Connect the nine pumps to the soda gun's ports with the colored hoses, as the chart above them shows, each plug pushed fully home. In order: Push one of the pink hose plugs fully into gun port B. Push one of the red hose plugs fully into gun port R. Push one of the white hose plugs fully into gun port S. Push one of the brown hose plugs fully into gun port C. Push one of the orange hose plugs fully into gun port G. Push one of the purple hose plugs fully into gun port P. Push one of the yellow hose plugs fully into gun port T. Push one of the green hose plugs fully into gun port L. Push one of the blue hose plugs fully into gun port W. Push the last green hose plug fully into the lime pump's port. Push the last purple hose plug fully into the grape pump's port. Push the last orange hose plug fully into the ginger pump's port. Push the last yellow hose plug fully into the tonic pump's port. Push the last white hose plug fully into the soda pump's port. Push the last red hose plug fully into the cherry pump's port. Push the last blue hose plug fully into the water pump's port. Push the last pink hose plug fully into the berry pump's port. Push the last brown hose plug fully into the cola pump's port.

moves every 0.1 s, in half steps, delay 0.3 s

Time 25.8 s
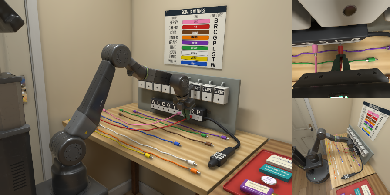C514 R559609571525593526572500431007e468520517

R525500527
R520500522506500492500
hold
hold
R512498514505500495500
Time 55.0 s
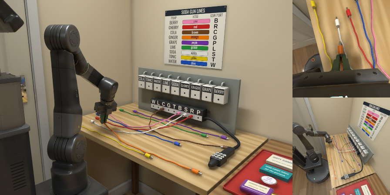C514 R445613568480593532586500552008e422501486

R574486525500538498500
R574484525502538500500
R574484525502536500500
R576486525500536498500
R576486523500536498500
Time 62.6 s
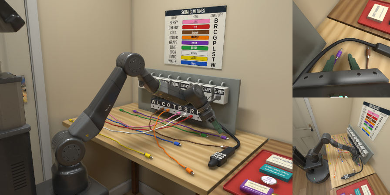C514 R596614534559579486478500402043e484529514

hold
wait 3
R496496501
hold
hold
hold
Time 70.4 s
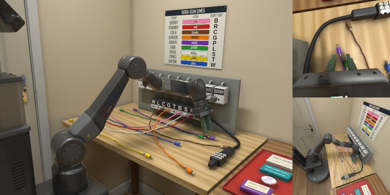C514 R580615537526593472427500431032e484532519

R501530504503498503500
R500526502
R500518500
R498510499
hold
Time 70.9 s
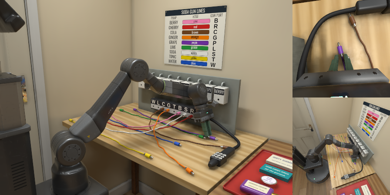C514 R581623538523594476428499430018e487535520

hold
R498496500500500500482
hold
hold
hold
hold
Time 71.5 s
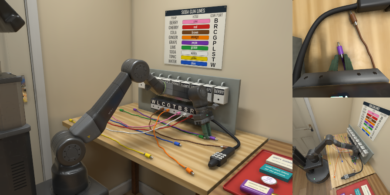C514 R581624538523594476428499430017e487536521

hold
R497484497500490498500
R492470494500480498500
R486460495500470500500
R484462500500464500500
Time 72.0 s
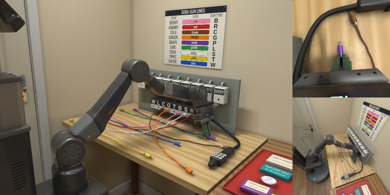C514 R581623538524594476430499428008e487535520

R478468503500462500500
R475474508500462498500
R474478511500462498500
R470480511502462500500
R470482511502462500500
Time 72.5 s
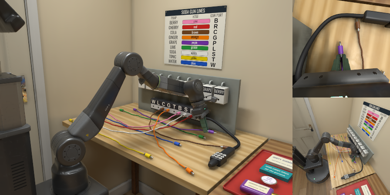C514 R576615538531594485457500410008e478526515

R468484514500462500500
R468486514500462500500
R468486514500462500500
R468484512500460498500
R468486514501460498500
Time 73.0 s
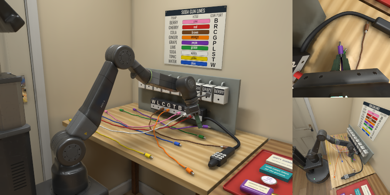C514 R568610542535594497491500400008e470519511

R470486513502462500500
R473488515500462500500
R476490518500462500500
R480494521500462500500
R488496526502462500500
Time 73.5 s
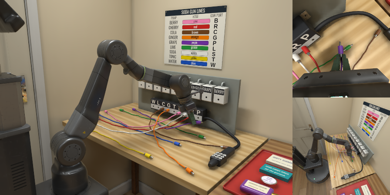C514 R561607546534593510528500404008e463514507

R494500528501462498500
R504506532501462498500
R511512536500462500500
R512512532500470500500
R508508523502480500500
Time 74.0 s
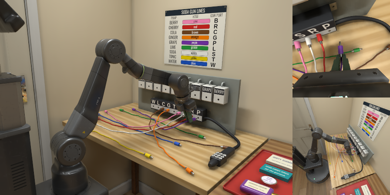C514 R559607553530593523560500420008e463514508

R502502510502490500500
hold
hold
hold
hold
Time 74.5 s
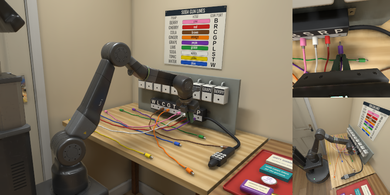C514 R561609559525593528572501431008e468517510

hold
hold
R500498498
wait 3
R506498509498500499500
R515498519
R517500520
R514498517
R512498516501500498500
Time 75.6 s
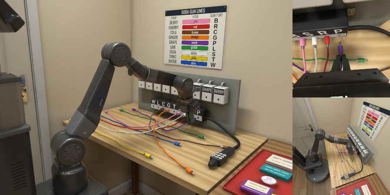C514 R562609560526593527572500431008e469519512

R510498516
R512498516
R517498519503500497500
R517498520
R520498524
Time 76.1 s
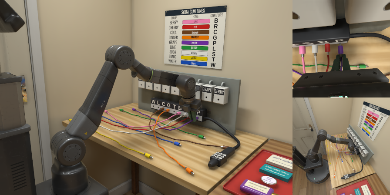C514 R566610564526593526572500431008e472521514

R520498524505500495500
hold
hold
R509496512
R504496507503500495500
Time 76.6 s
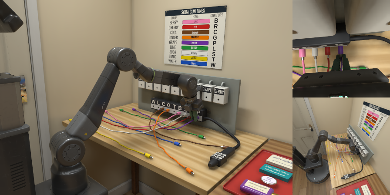C514 R567610565525593526572500431008e474523515

R500496502
R498496499501500498514
hold
hold
hold
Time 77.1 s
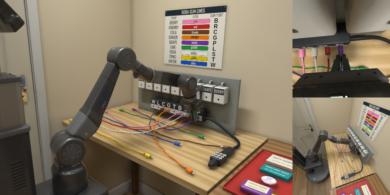C514 R567610565526593526572500431008e473522515

R496496499
hold
hold
hold
R491486490500506500500
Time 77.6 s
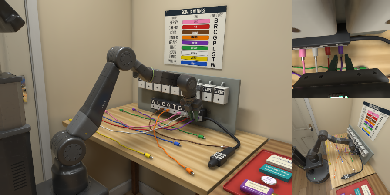C514 R567609565526593526572499431022e472522515

R482470478500514500500
R472456468500524500500
R463454460500530500500
R458468453500534500500
R455488449500536500500
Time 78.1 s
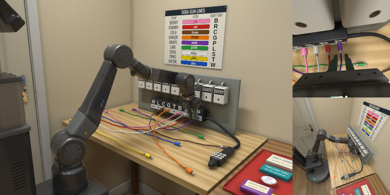C514 R564604561529593524565500424022e467518512

R452502446500536500500
R448508441500534500500
R446512439500534500500
R444514438500536500500
R442512438498536500500
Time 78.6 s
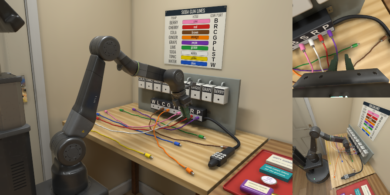C514 R551601547535593514537500407022e454510503

R442512438498536500500
R444514438500536500500
R444514438500536500500
R444514438500536500500
R444514438500536500500
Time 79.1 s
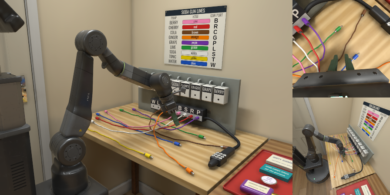C514 R536605531538593501504500400022e442505495

R444514438500536500500
R442514438498536500500
R442514438498536500500
R442514438500536500500
R442514438500536500500
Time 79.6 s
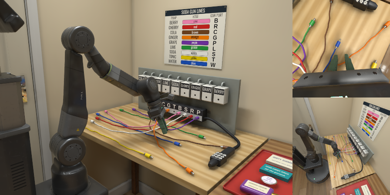C514 R521609514536593489471500404022e432502488

R442514438500534500500
R445514441500534500500
R450512446500532500500
R461510458500524500500
R473508472499516502500
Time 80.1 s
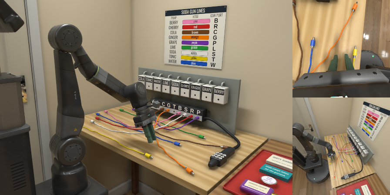C514 R505613498531592478441500419022e423501481

R484504485499508502500
hold
hold
R500500502500500500500
hold
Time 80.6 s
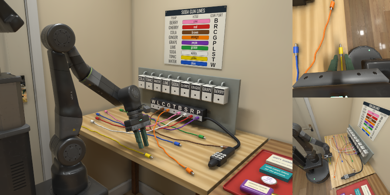C514 R498615491527593474431500428022e419501478

R500502500500500500497
R500512502
R501524504500502500496
R499532504
R499532502
R500528502502500500500
R500520500
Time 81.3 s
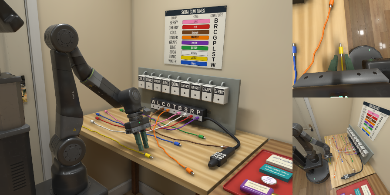C514 R498619492527593473430500429018e423501481

R500510500
hold
hold
R498500500500500500482
hold
